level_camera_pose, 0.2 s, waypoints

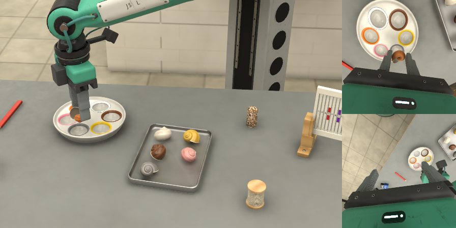R -187 447 1181, 0 100 0, 64 0 -77, 110. L -194 666 982, 2 100 -3, 49 -4 -87, 34. Camera 734, 0 57 82, 100 1 0
R453612545500600500564500423110 L451666495502600497549496413034

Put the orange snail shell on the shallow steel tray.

L460661490503600497549496413033
